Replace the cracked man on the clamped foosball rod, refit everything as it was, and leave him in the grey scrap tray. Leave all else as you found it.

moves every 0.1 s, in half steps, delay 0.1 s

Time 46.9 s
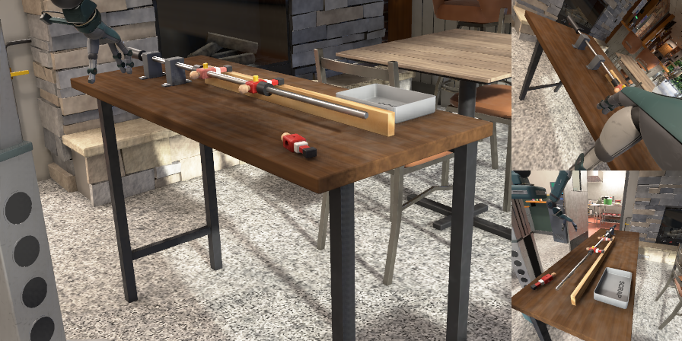C520 R405581657499600500552500585096t515488623i521606624m504606625e415451666

hold
Rm500498500
Ri498500500m500481499
Ri496500500m500456485
Ri495500500m501444462
Rm502458456
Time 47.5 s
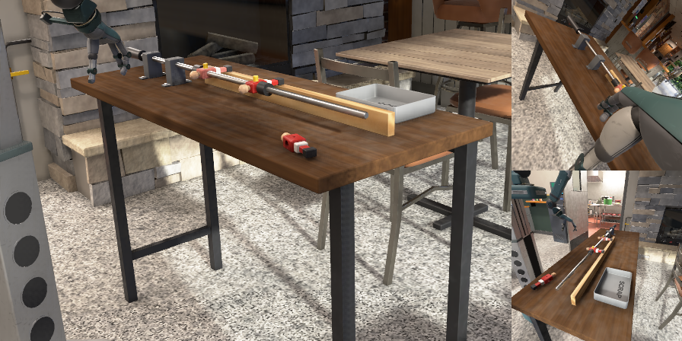C520 R405581657499600500552500585081t515488623i518606624m504562610e415451666

Ri498500500m502481468
hold
Rm501498493
Rm500500495
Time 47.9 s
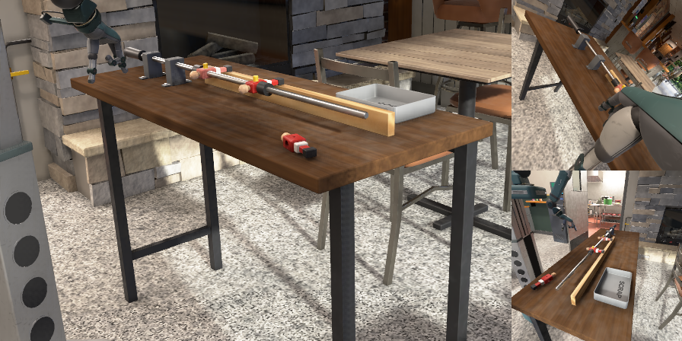C520 R405581657499600500552500585071t515488623i516605624m506543578e415451666

B505500496
B518500487
B534499475
B547499465
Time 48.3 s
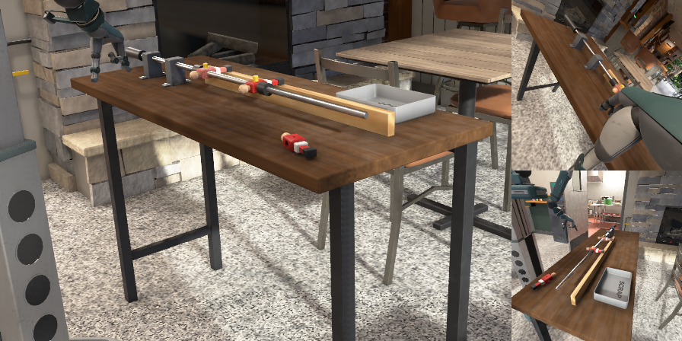C520 R410581660500600501555500583072t515488623i516605624m506544574e422451670

B552498461
R502500501 B550498464
B539499471
B523500485
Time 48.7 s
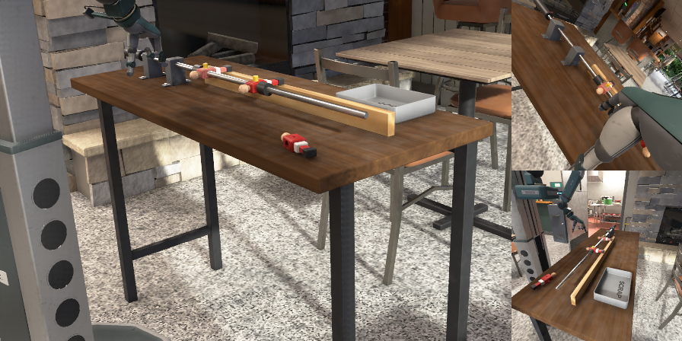C520 R430581673499600500564501577072t515488623i516605624m506544574e441450680

hold
hold
hold
hold
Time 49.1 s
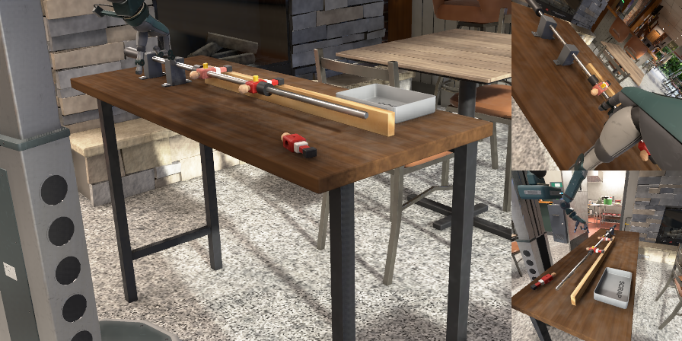C520 R431581673499600500564500577072t515488623i516605624m506544574e443450681

hold
hold
hold
hold
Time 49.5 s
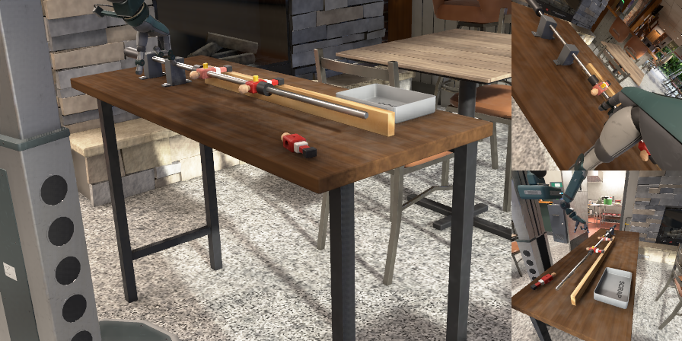C520 R432581673499600500564500577072t515488623i516605624m506544574e443451681

hold
R525492500499504497500t500505501i499495501
R550484495496506494500t500512501i499489501
R572482486494510492500t500513501i500487501
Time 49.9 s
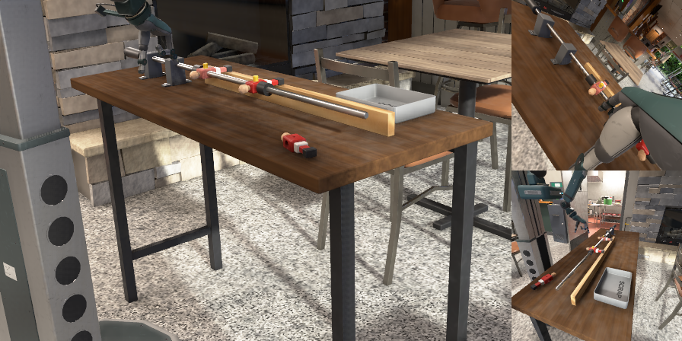C520 R437580673501600499566500575064t515493624i515600625m506544574e446447677

R585488477494514492500t500512499i500487495
R598494475494516492500t500511493i500487488
R609498476492516493500t500513485i501487483
R615498476492514493500t500510484i501490487
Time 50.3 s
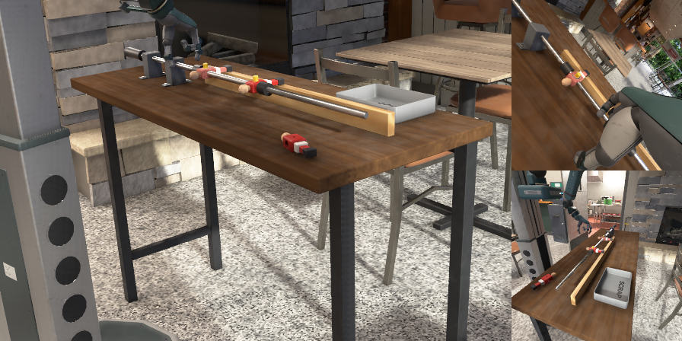C520 R456578669506600494573500568037t516510618i515580614m506544574e454441664

R616498474492512493500t501510488i501490493
R613500476492510493500t501511495i501491499
R606502478492508493500t501508497i501495498m500500499
R593506480494504494500t500503499i500497500m500499500
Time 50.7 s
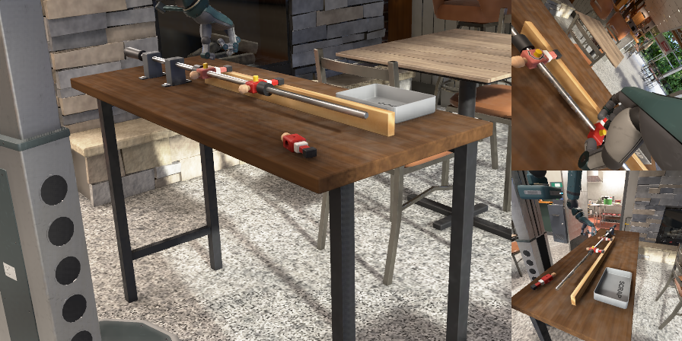C520 R479578664510599488578500562019t517522607i517570607m506544574e460438653

R577510483494502494500m500499500
R557512487495500496500t500500501i500499501m500500501
R539514490497500497500t500502500
R521508494t501511497i502489496m500501498
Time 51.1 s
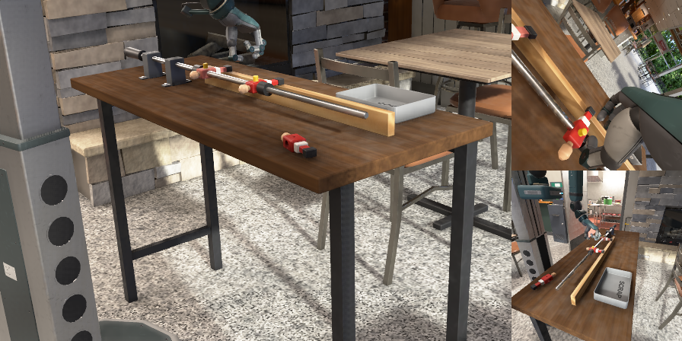C520 R492581661512598484579500562017t517523607i517569608m506543575e463440648

Rt501502500i500499500m500500499
Ri499502501
Rt500497501i499504502m500500501
Rt500500501
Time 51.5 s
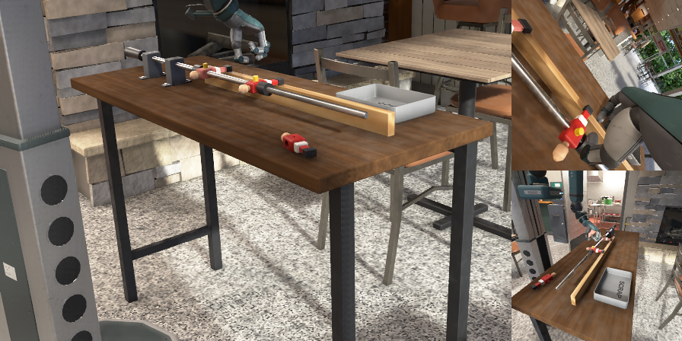C520 R493581661513598484579500561013t517527607i517567608m506544574e463441648

Rt500501500
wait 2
R500504500494490494500
R502508501488480486500
R502514501485472476500
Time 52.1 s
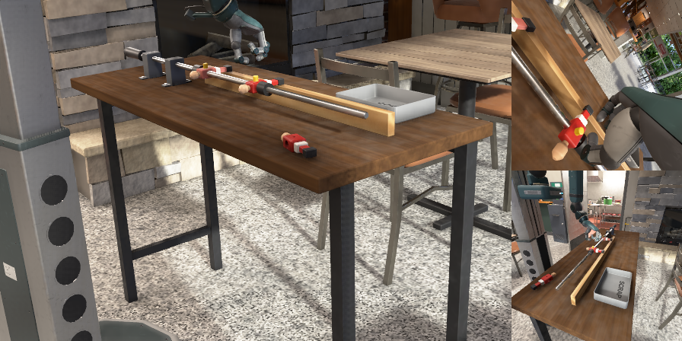C520 R493582661519596481574499567013t517527606i517567608m506544574e464442649

R504514501482468471500
R504516501479464468500
R504518501477464467500
R504518499477468467500
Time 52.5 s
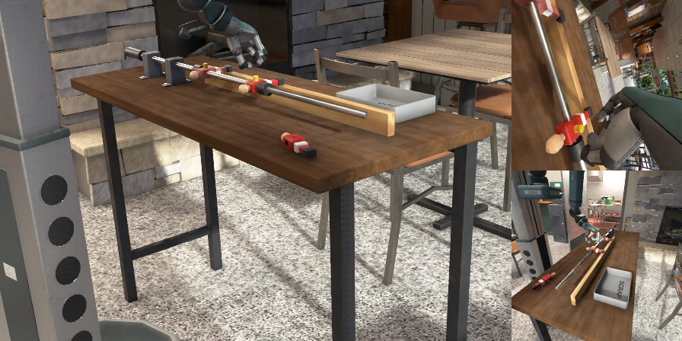C520 R495585661544586475555496583013t517527606i517567608m506544574e466451651

R504516499478470470500
R502516501481476475500
R500516500485482481500t500501500i500499500
R500518500491490489500t500506498i501494498m500500499
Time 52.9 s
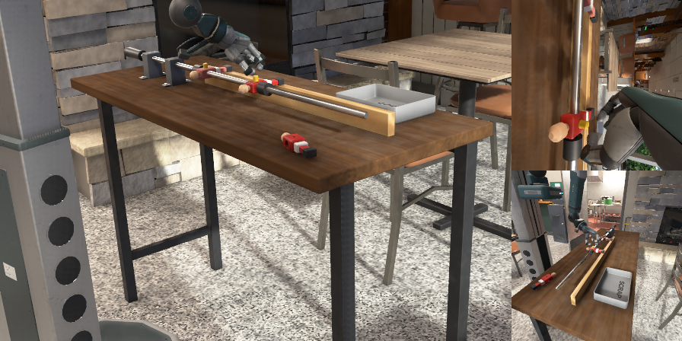C520 R496587661563573474539499592013t517527606i517567608m506544574e467459653

R500524500496496494500t500503500i500497500m500500501
R500528500t500508497i501492497m500500499
R500526500t500499501i500500501m500500501
R500516500t501504498i501494498m500500499
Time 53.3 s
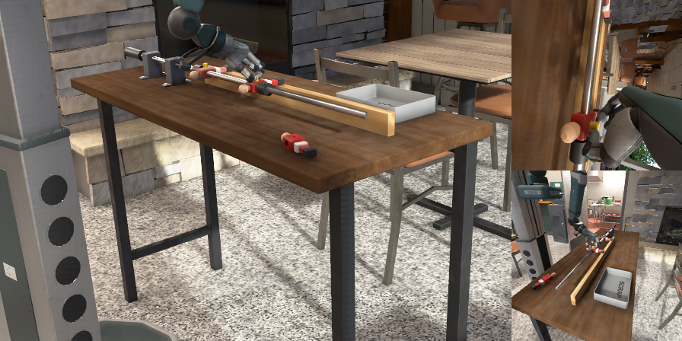C520 R497592661566570474537500593004t517533605i518561605m506543573e468465654

Rt500496502i499504503m500500501
Rt501496502
Rt501496503i499505503
Rt502496503i499506504
hold
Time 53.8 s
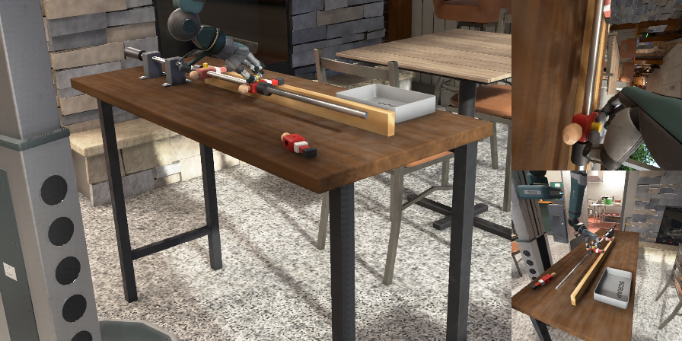C520 R496592661566571474537499593007t516531605i518562606m506543574e468465654

Ri499505504
hold
hold
Rt503498502
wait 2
R499508497t504498502
R496504499t502503501i500497502
Rt502504500i501495500
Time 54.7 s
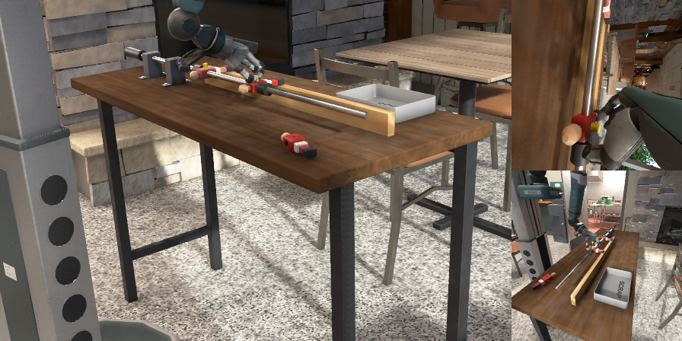C520 R496592661566571474537499593010t517529607i517565608m506543574e468465654

R499504497t501505499i501494499
Ri501493499
Rt501498499i501494499
Ri501495500
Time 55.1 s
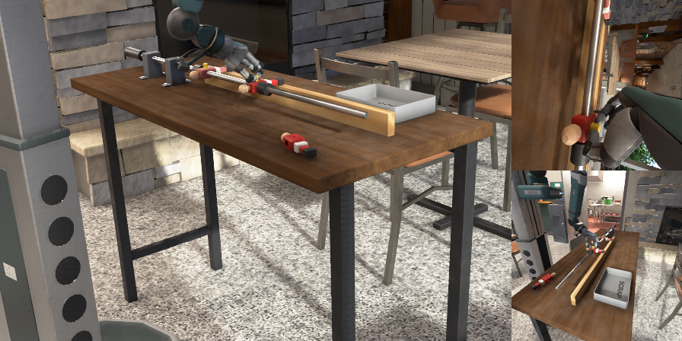C520 R496592661566571474537500593004t517533606i518560608m506543574e468465654

Rt500497500i500495500
Rt500503499i500497498
Rt501513495i502489493m500500497
Rt502521489i504482487
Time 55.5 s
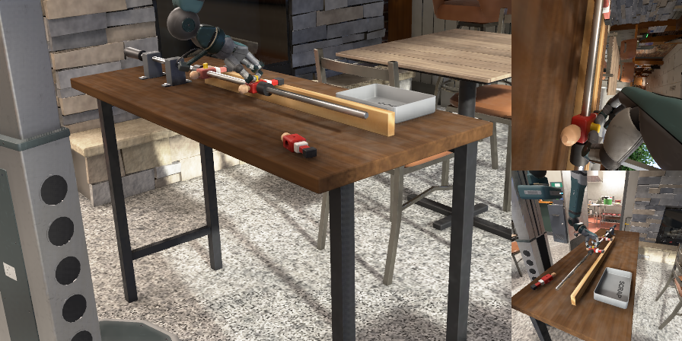C520 R496592661566571474537500593003t518532606i518557608m506543574e468465654

Rt503521488i505481486m500500497
Rt503522487i505479485m500500497
Rm500500497
Ri505478485m500500497
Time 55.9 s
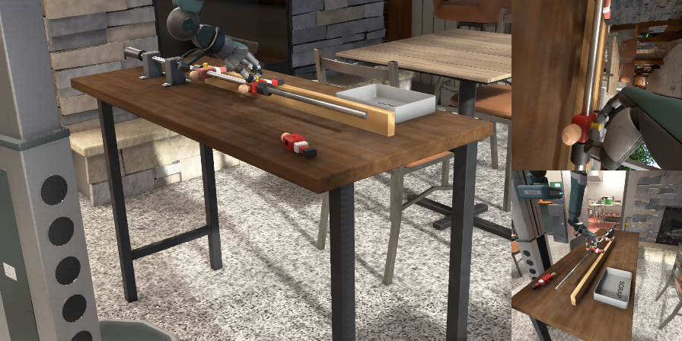C520 R496592661566571474537500593001t518534606i518557608m506544570e468465654

Rm500500497
hold
R501498498i505478484m500500497
R501492498
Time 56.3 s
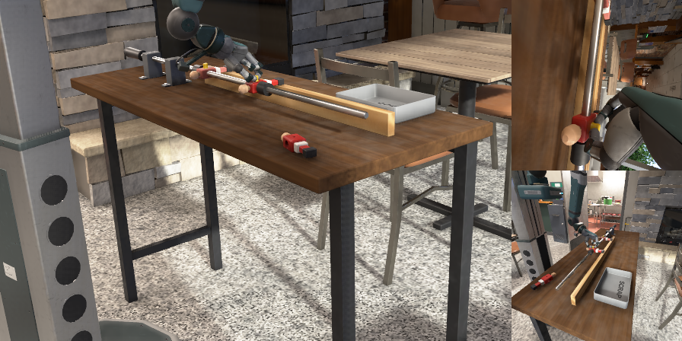C520 R496591661566571474537500593001t518534607i518557608m506544566e468465654

R501486498500500500500i505478483m500500497
R500482500
R500476500
R500470500m500501499
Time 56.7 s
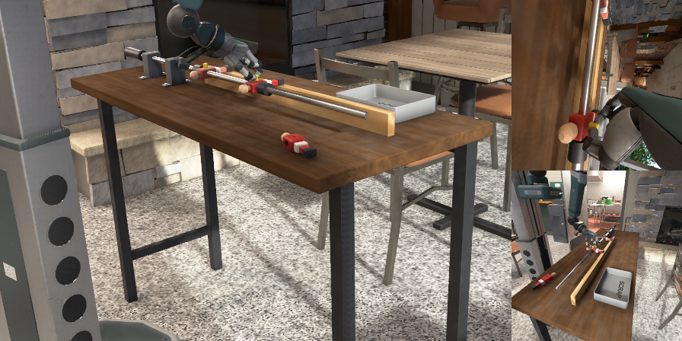C520 R496589661566571474537500593000t520535607i519556609m507544564e468462654

R500466500
R498470499
R498482499t500519487i505480484m500501499
R500492500t500516490i504483487
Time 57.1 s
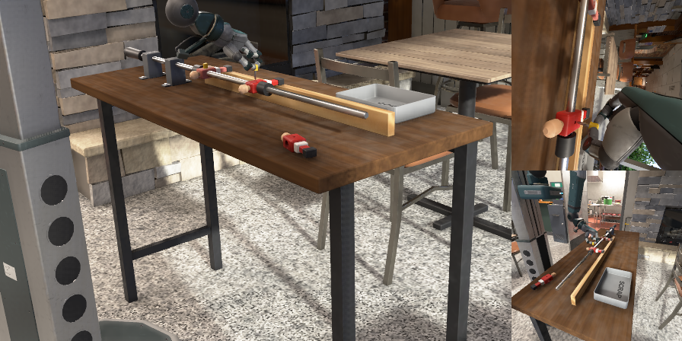C520 R496583661566571474537500593001t520535606i518556609m506545563e467456653

Rt499511493i503486490m500501498
Rt498509495i502489492
Rt498508495i502490493m500500499
R498500493509508505500t499506496i499491494m500500501
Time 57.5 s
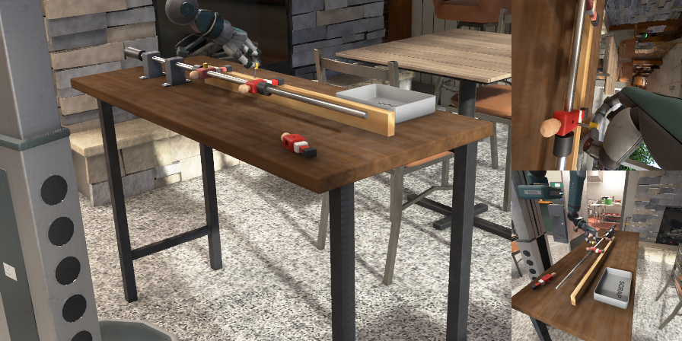C520 R496583661566571474537500593001t516534607i524556609m506546561e467456653

R498498487520518509500t502505497i496494496
R498498480529528514500t503503498
R497498476535534516500i501495497
R496496473537536516500t501502498
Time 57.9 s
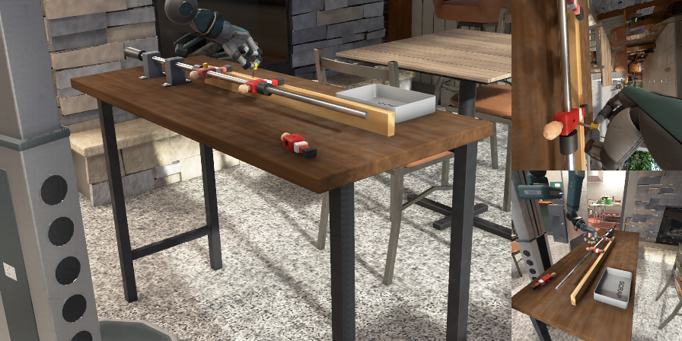C520 R495583658555581477554487583002t517534606i519556608m506546562e468455650

R497496472539538515500
R497496472539538515500t500502499i501495497m500499501
R497498470539538515500t500501499
R497498470537540514500i501496497
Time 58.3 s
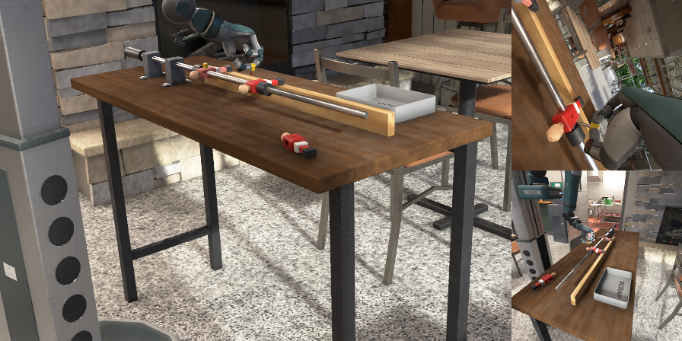C520 R494583652540591488576474560001t518534606i518556608m506545563e470455644

R497498470540540513500m500500501
R495498471539540510500i501496498
R495500471539540510500
R495500469539540510500m500500501
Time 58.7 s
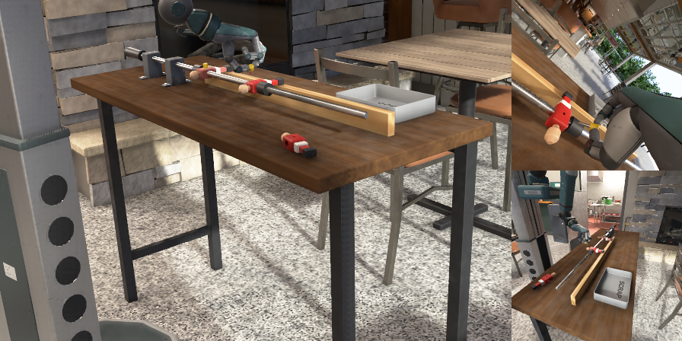C520 R492583647531595505591469527002t518534606i519557608m506545564e472455638

R495500469539540509500
R493500468539540509500
R491502470539540509500
R493500470542540507500
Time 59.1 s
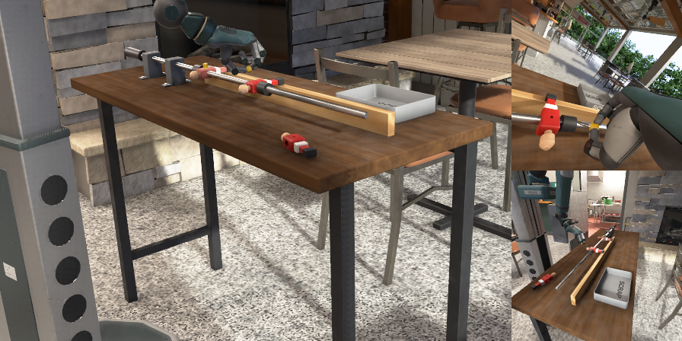C520 R491583642528593524596473492002t518534606i519557608m506545564e474458632

R493502470540540507500
R492508468540540507500
R492520468541540505500
R492550468539538504500
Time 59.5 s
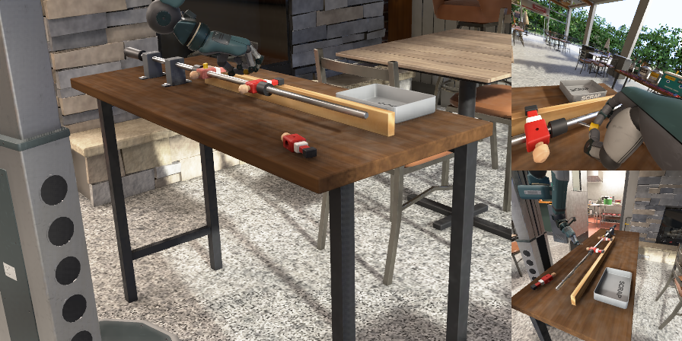C520 R489584636534584542590485458002t518534606i519557608m506545564e475463627

R491580470535534503500
R492594474527528502500
R492590479520522502500i501495497
R493572483514514502500t501502499i501494497
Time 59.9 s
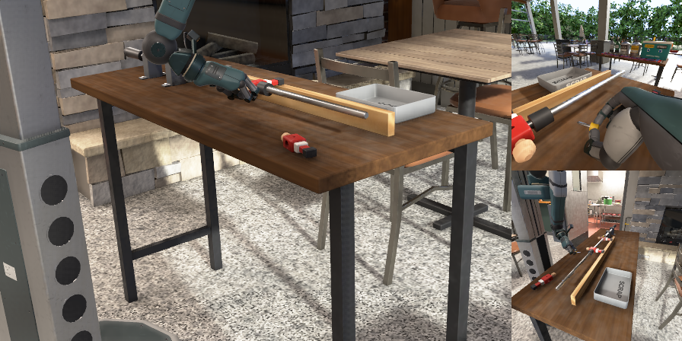C520 R488601632542575551579497439002t518534606i519557608m506545564e476483622

R495552488508510501500t501503498m500500499
R498538493t501504498i501493496
R499530496t500502499i500496498
R499516497t500501500i500498499
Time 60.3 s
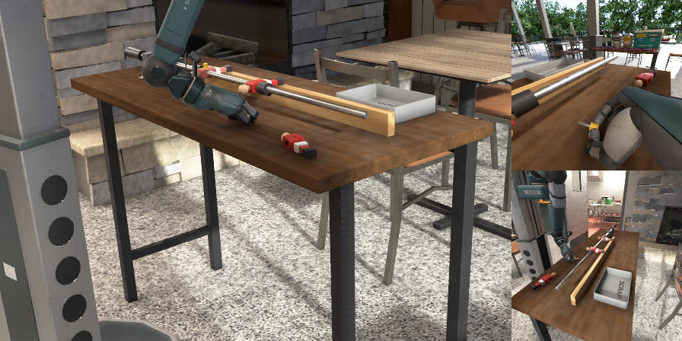C520 R487610630544573552576500436001t518534606i519556608m506545564e475493621

R501504498t500499500i500501500m500500501
Rt500496501i500503500
Rt500494500i500505500
Rt499491501i499511500m500499505
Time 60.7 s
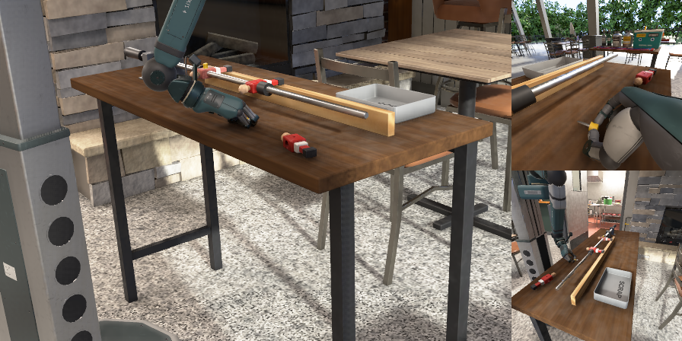C520 R488611630544573552576500435006t518531606i519559608m506545564e475493620

Rt499491501i499511499m500500506
Rt498493500i498510499m500500506
Ri499505500m500500505
Rt499500500i500499500m500499504
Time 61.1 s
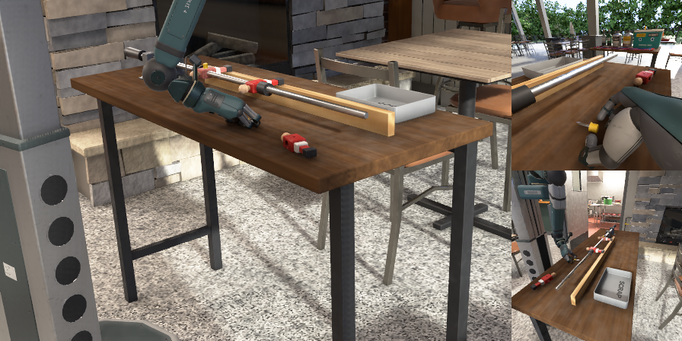C520 R488611630544573552576500435019t518523606i517570607m506544571e475493620

Rt499505499i500494499m500499501
Rt500508498i501491498m500500497
Rt500508498m500500497
R500496500t500505499
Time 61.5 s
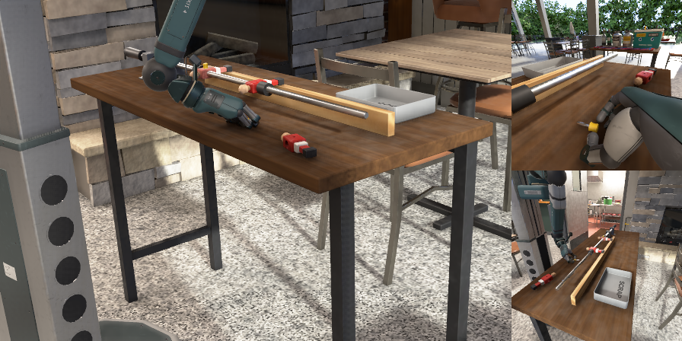C520 R488611630544573552576500435008t518529604i518563605m506544571e475493620

R495474496498500499500t500501500i500501500
R489446494494498498500t499498502i499503502m500500502
R491416503484488499500t500496502i499505502m500499503
R494400519473476500500
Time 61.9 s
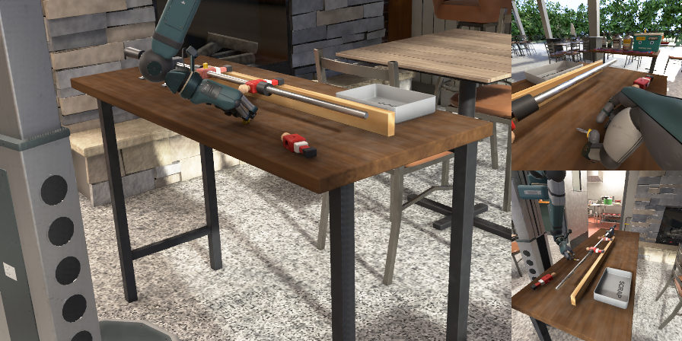C520 R486601629543576549579496438009t517530606i518565607m507543572e476484620

R493400534467466498500i500502501m500500502
R491414546463460496500t500499500
R488442557464456495500
R485468565466454495500
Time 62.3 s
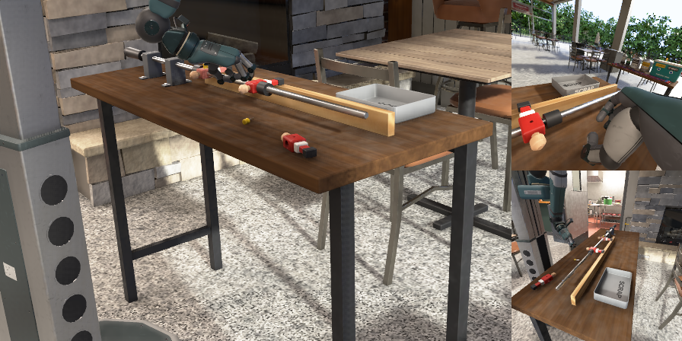C520 R484584637532586539592482464012t518528606i518567608m507543574e475465628

R483486570468454494500
R481494572469452492500
R478498573469452492500
R478500573470452490500
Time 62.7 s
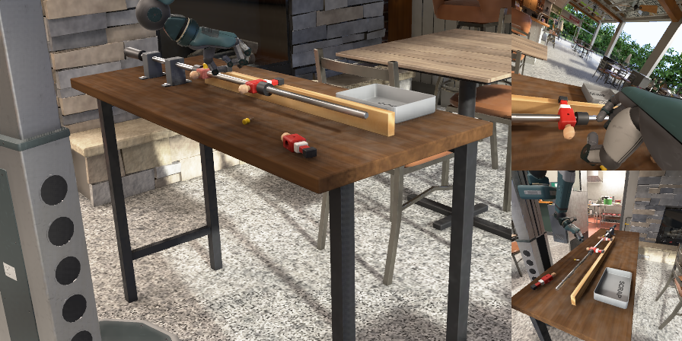C520 R480582650525593528596473502012t518528606i518567608m507543574e472460642

R480500574470454488500
R481500572473454487500
R478500573473454487500
R476500572471454486500
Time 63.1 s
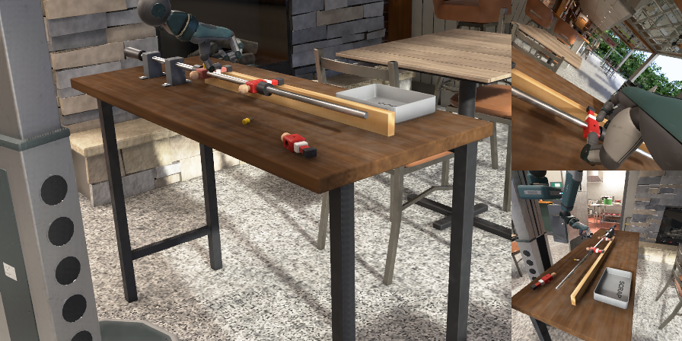C520 R476582664527595516587469539012t518528606i518567608m507543574e466459655

R476500572471454484500
R476500572472454482500
R476500572475454481500
R475500572475454479500
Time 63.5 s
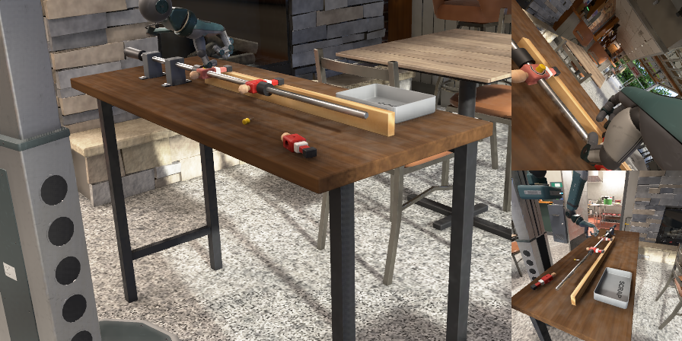C520 R472583678535593507564471571012t518528606i518567608m507543574e459456667

R475500572475454479500
R475500572476454477500
R472502573476454477500
R472502573476454476500
